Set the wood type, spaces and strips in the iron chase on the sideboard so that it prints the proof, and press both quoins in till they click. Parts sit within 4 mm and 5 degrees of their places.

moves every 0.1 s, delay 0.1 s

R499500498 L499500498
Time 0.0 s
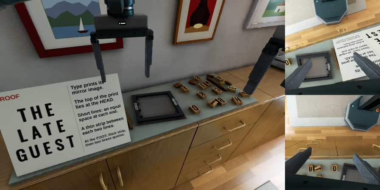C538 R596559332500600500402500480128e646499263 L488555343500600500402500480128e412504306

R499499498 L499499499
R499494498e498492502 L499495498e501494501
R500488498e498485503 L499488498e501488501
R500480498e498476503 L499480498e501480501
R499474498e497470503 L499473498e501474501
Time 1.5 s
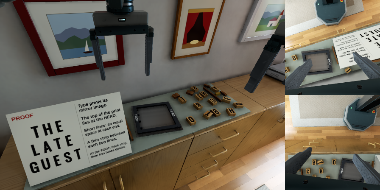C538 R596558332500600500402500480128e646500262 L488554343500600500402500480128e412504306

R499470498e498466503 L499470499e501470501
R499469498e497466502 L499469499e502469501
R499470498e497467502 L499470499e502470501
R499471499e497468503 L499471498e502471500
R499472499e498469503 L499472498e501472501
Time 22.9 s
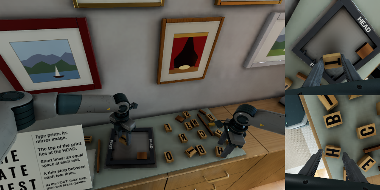C538 R607668343500600500523500597062e658574274 L479664352499600496586499449049e407569313

L557501483499459501500
L553502483499462501500
L541507486499470501500
L527512490500480501500
L514512494500489500500
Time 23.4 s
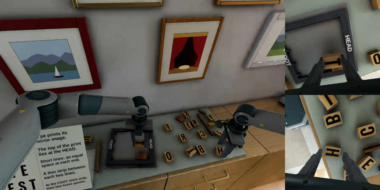C538 R606668343500600500523500597062e658574274 L499665347500600494600500496049e422571317

hold
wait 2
L499501498
hold
R500501498
R500505498500501500500 L498504498
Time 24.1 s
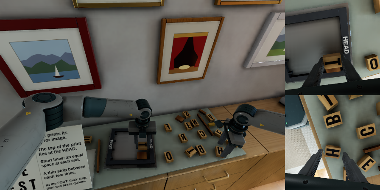C538 R606668343500600500523500597062e658574274 L501668346500600494600500502049e425574317

R499510498 L496509498
R499515498 L496516498
R499516499 L497521498500500501500
R500512499 L498520498
R500507499 L499516498
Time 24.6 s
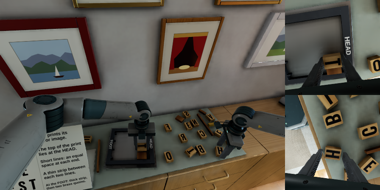C538 R606672343500600500524500597062e657576275 L500671346500600494600500502049e425576316

R500503499501500500500 L499510498
hold
hold
hold
L500501498
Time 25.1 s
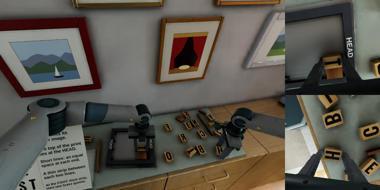C538 R606673343500600500524500597062e657577275 L500675346500600494600500502049e426578316

Le511496502
Le515483505
Le520473507
Le522470507
Le525469506
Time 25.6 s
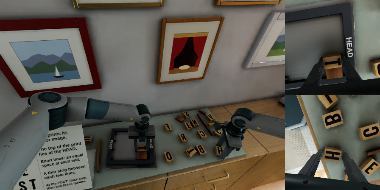C538 R606673343500600500524500597062e657577275 L501675346500600494600500502049e430570318

Le526473505
Le522482503
hold
hold
hold
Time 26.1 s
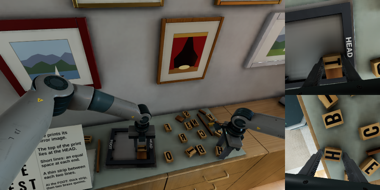C538 R606673343500600500524500597062e657577275 L500675346500600494600500502049e435559319

hold
R500500498500500500478
hold
hold
hold
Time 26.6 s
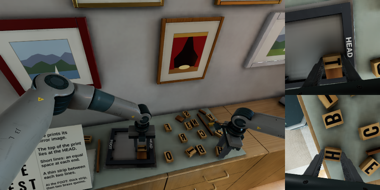C538 R606673343500600500524500597048e657577275 L500675346500600494600500502049e436559319

L499501499500500500510
R500495499 L498501499500500500505
R500487499
R493473500501503500500 L498495499
R484461500501506500500 L498486499
R467463502500512500500 L491471500
R450474504500517500500 L480457502501500500500
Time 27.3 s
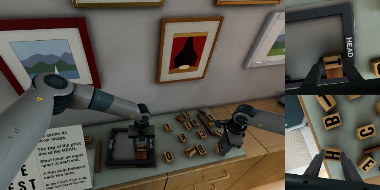C538 R604667343500600500526500597048e657574275 L500674346500600493600500502054e435558319

R436487506500522500500 L459460505502499500500
R429496507500524500500 L440472509502498501503e455484493
R426499507500525500500 L424488511502497501500e446495490
R425500507500526500500 L417497512502497501500e443501487
R425501507500526500500 L414500512502497501500e443506485
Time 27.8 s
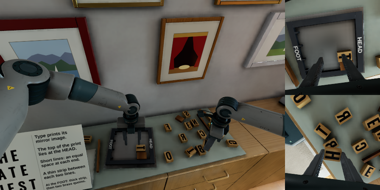C538 R583660346500600500551500586048e649586286 L485662349500600496600500504057e421547317

R426501507501526499500 L414502511502497501500e445509483
R426501507501526500500 L416502510502496501500e449510482
R426500507501526500500 L418502508502496501503e450514480
R426500506500526500500e429529547 L421502505502496502500e452517479
R426500506500526500500e430517548 L424502503503496502500e455517478
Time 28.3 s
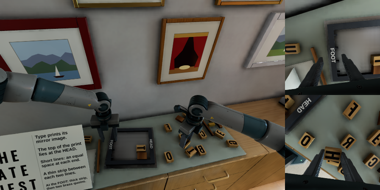C538 R555661349500600500577500564048e630603303 L454662354499600498600501508060e398545309

R426500507500526500500e432503549 L427502500503495502500e456523476
R426500507501526500500e431500546 L430502499503495501500e458524475
R426500507501526500500e430496543 L433502497503495501500
R426500507501526501500e427497538 L435502496503495501500
R428501507501525501500e426500532 L437502494503495501500
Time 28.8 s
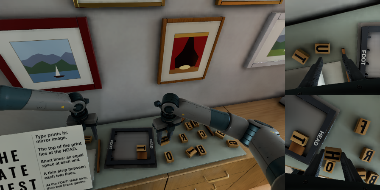C538 R525661352500600500595500531048e602606321 L424663355498600502599501515060e375549295

R431501506501524501500 L439501494503495501500
R444506504500520501500 L439501494503495501500
R462511502500514500500 L439501494503495501500
R480513500 L439502494503495501500
L440502494502495501500e482522481
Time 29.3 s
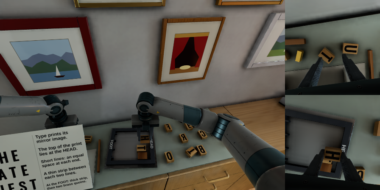C538 R504662355500600500600500505048e585607327 L403663354498600505598501521060e365549285

L441501494502495501500e483526482
R500502499 L440501494502495501500e486523483
L440501495503495501500e490519487
L439501494503495501500e493515491
L439501495503495501500
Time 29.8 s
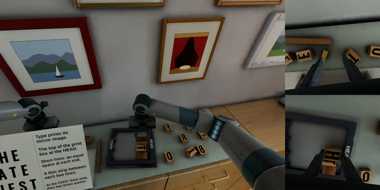C538 R501665355500600500600500502048e583609327 L378664353497600508596501528060e354554271

L440501494503495501500
L450506495
L464512495502497501500
L479513496
hold
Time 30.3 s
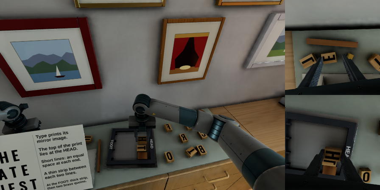C538 R501665355500600500600500503048e583609327 L358666352496599511594500533060e350557265

hold
hold
L501500498500500500500
hold
hold
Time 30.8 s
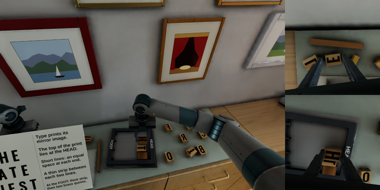C538 R501665355500600500600500503048e583609327 L356668352496599511594500533060e350558265

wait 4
R502500498
hold
hold
hold
R501508499 L503504495500500501500
R501517500500500501500 L504508493
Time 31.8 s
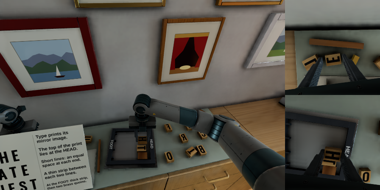C538 R502665355500600500600500503048e583609327 L356668352496599511594500533060e350558265

R501523500 L504513493
R501523499 L503515495
R502516499
hold
R501504499
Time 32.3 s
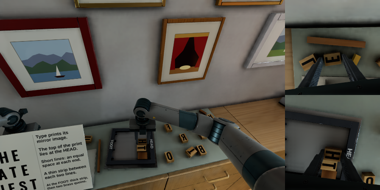C538 R501671356500600500600500503048e584612325 L357672350496599511594500533060e350560265

hold
L501500497
hold
R501501498500500500510 L501500498500500501481
R501501498500500500505
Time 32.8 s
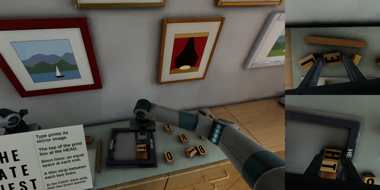C538 R502672356500600500600500503048e583612325 L357673350496599512594500533060e350560265

hold
hold
R501499499 L501498498500500500500
R501493499 L501491498
R502484500500501500500 L502482498
R509473504501503500500 L510468499
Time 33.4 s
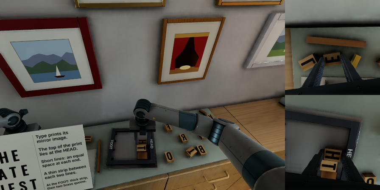C538 R502671356500600500600500503053e583612325 L357672350496599512594500533049e350560265

R518466511502506499500e497490507 L521460500500501500500e510485517
R529472518502509498500e508484507 L536465502499502500500
R537483524503512498500 L548477504499503500500
R542494528503513497500 L556490505499503501500
R544500530504514497503 L559497506499504501500
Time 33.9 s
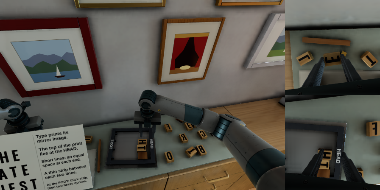C538 R510662362502600503600498493053e588607327 L367661352496599512595500531049e350553266

R544502530504514497500 L560499506499504500500
R544502529504514498500 L560499505499504499500
R544502529505514498500 L560500504499504499500
R544502529505514498500 L560500504e532506541
R544502530505515498500 L561500505500504500500e535506543
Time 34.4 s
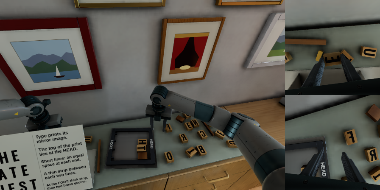C538 R526662373506600507597496474056e597604325 L390660354497599511596500527049e356552275

R545502530505515498500 L561500506500504500500e537505543
R544501530505515498500 L560500506500504500500
R544502530505514498503 L561501506500504500500
R544502529506514498500 L562501505500504500500
R544502529506514498500 L564501505500504500500
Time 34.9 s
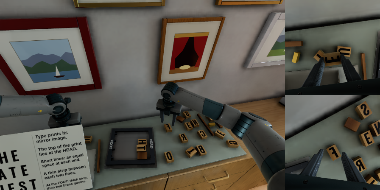C538 R542663385510599511590496456059e604601322 L412660357497599511598501522049e366551286

R544502529506514499500 L567500505500504500500
R544502530506514499500 L570501505500504500500e552511541
R544502529506514499500 L573501505500505500500
R541503528506513499500 L576501505500505500500
R533508522505511499500 L579500504500505500500
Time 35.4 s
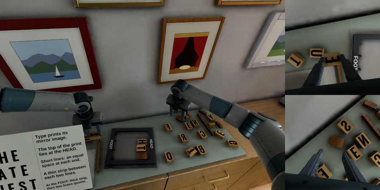C538 R561664398515598516579498439059e610599320 L441660360498599510599501515049e384551302

R522513514 L581500504501505499500
R512512507502504500500 L583501504501506499500e568516533
R504508502 L584501503501506499500
L584501504501506500500
L584501503501506500500
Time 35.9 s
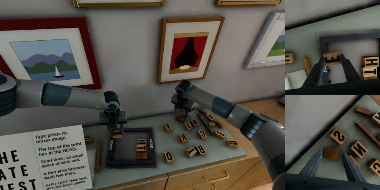C538 R566667402516597518575500434059e611600319 L469661362499599511600500509049e402553311

R499500498 L582501503501505500500
L577502502502505499500
L559507501
L538512500
L518512499
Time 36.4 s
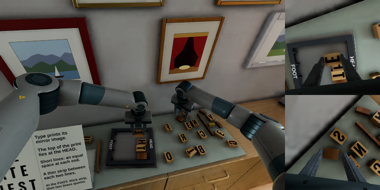C538 R566668402516597518575500434059e610600319 L497662364499599512600500503049e427557318

L507508498500501500500
L502504498500501500500
L500501498
hold
hold
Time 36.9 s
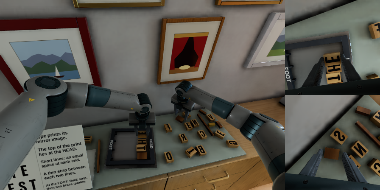C538 R566667402516597518575500434059e611600319 L501664364500599512600500502049e432560318

R498507498 L498508498
R497514498500501500500 L497516499
R497521498 L497522499
R498522499 L498522499
R499517499 L499516498501499500500
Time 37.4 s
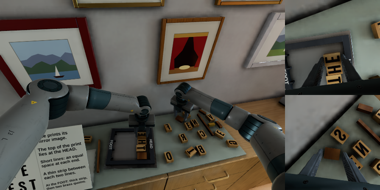C538 R566672402516597518574500433059e610601319 L500669365500599512600500502049e432563318

hold
hold
L500501497
hold
hold
R499500498501500500481 L500500498500500500510
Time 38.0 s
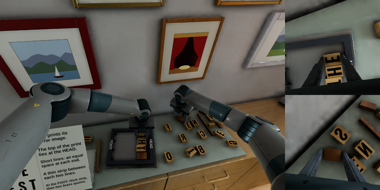C538 R566675402516597518574500433059e609603319 L500672365500599513600500502049e432565318

L500500498500500500505
hold
hold
R499498498 L499499498
R499492498 L499491498
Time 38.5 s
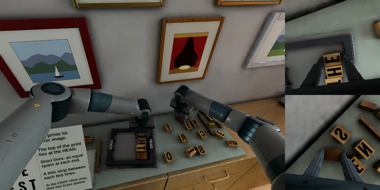C538 R566675402516597519574501433048e609603319 L500672365500599512600500502054e433565318

R498482497 L496482497e502497501
R493468494500499500500 L483473495499499500500e489489500
R486459489499497500500 L466469493498497500496e472485497
R473464484499492500500 L445477490497495500500e455489493
R462477481499488500500 L429488488496494499493e444496489
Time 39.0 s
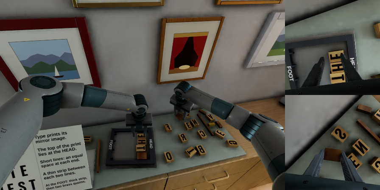C539 R563666400516597519575501434048e610600319 L495664364499599512600500504050e428560318

R454491479499485500500 L419498486495493499500
R451498479499484500500 L415503486495493499493
R450500478499484500500 L415505485495493500500
R450500478499483501500 L415505484495493500494
R450500477499483501500 L417505485495493500500
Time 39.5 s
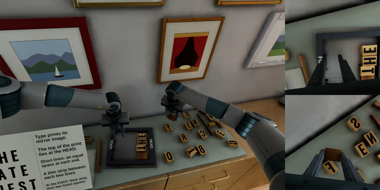C538 R547662393512597521587500450048e607600321 L465663360500600506599499513029e404555312

R450500477499483501500 L422506486495494500492
R449501478500483500500 L439511489496495500500
R449501478500483500500 L459515492
R450501478500483500500 L479514494498498501500e502516501
R450501478500484501500
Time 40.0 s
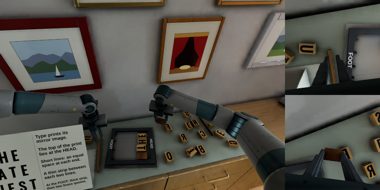C538 R526662385506597522596500473048e598603325 L440667356501600500598499520022e384558302

R451501478500484501500
R451501478500484501500
R450501478501483500500
R452502479501484500500
R461508482501487500500
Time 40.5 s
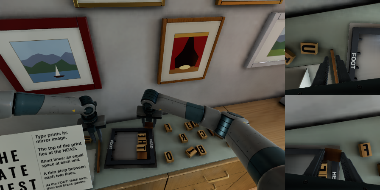C538 R509662378501597523600500492048e589605327 L439668356500600500598500520022e384557302

R474512487501491500500
R486512492
hold
hold
hold
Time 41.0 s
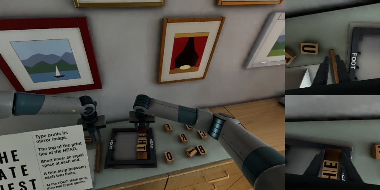C538 R501666375499597524600500502048e583607328 L439668356500600500598500520022e384557302

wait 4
L500501497
R499500498
hold
hold
hold
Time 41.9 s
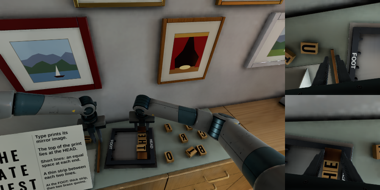C538 R500666375499597524600500502048e583607328 L439668355500600500598500520022e384557302

hold
R501504499 L502507498501500500500
R502508498 L503514498
R502512498 L503520498
R502512498 L502521498
R501509495 L501517498
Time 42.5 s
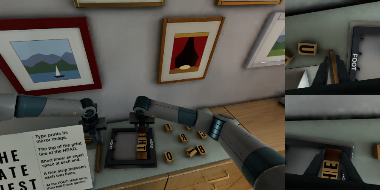C538 R501668375499597524600500502048e583608327 L440672355500600500598500520022e385559302

R501505492
R500503489
R500501489 L500501498500500500500
R500501491499500499500
R500501494
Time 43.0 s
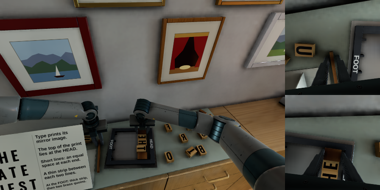C538 R501670372499597525600500502048e584609326 L440675355500600500598500520022e385562302

R500503497
R500505498
R500507498
R500508498
R500509499
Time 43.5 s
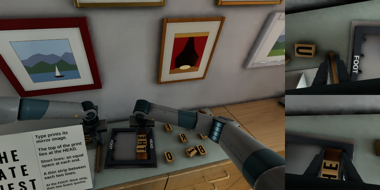C538 R501671372500597524600500502048e583610326 L440675355500600500598500520022e385562302

R500509499
hold
hold
hold
R500501498500500500510
R500501498500500500505
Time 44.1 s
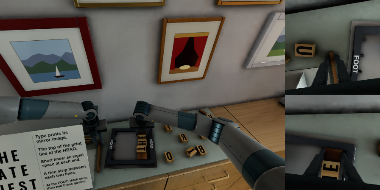C538 R501673372500597524600500502048e583611325 L440675355500600500598500520022e385562303

hold
hold
R500499498 L500499498
R500492498 L500490498
R502483499 L500482498
R508470502500505501500 L501478498
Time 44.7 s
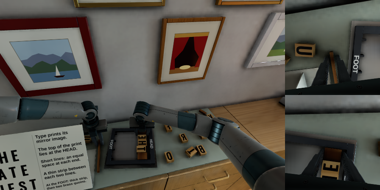C538 R501673372500597524600500502053e583611325 L440675355500600500598500520022e385562302

R518461506500511503500 L501481498
R532467511499520505500
R545480516498527508497
R554493519497532509500
R558500521497535509500
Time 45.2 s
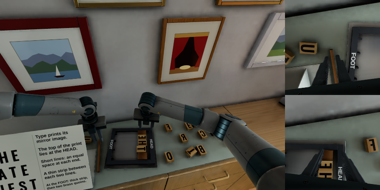C538 R508662375499597523599504486053e589607326 L440668355500600500598500520022e384558302

R559501521498536509500
R559501522498537509495 L500500498
R559502521497537508500
R559502522497537508500
R559502521497536508500
